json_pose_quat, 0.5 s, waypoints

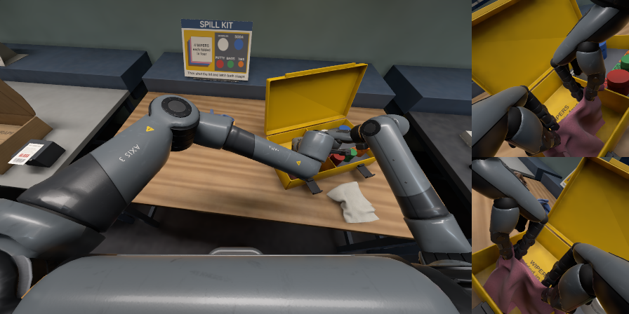R 504 -349 138, -15 11 -98, 84 54 -7, 0, tips 16 38 123, 24 53 126, 6 54 123, -14 43 56. L 478 -263 140, -6 -16 -99, -100 5 5, 0, tips 17 -36 124, 24 -53 126, 6 -53 124, -14 -43 56. Base. Head 0 55. Camera 122 0 657, 57 0 -82, 0 -100 0
{"right": {"position": [0.504, -0.349, 0.138], "rotation": [0.091, -0.482, -0.871, -0.011], "gripper": 0.000, "thumb": [0.016, 0.038, 0.123], "index": [0.024, 0.053, 0.126], "middle": [0.006, 0.054, 0.123], "ring": [-0.014, 0.043, 0.056]}, "left": {"position": [0.478, -0.263, 0.140], "rotation": [0.076, 0.688, -0.721, 0.037], "gripper": 0.000, "thumb": [0.017, -0.036, 0.124], "index": [0.024, -0.053, 0.126], "middle": [0.006, -0.053, 0.124], "ring": [-0.014, -0.043, 0.056]}, "base": [0.000, 0.000, 0.000], "head": [0.001, 0.961]}

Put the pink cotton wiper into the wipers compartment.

{"right": {"position": [0.577, -0.329, 0.073], "rotation": [0.088, -0.482, -0.872, -0.012], "thumb": [0.019, 0.054, 0.118], "index": [0.023, 0.040, 0.120], "middle": [0.006, 0.050, 0.121]}, "left": {"position": [0.551, -0.240, 0.073], "thumb": [0.019, -0.056, 0.117], "index": [0.023, -0.040, 0.121], "middle": [0.006, -0.045, 0.120], "ring": [-0.013, -0.043, 0.056]}}
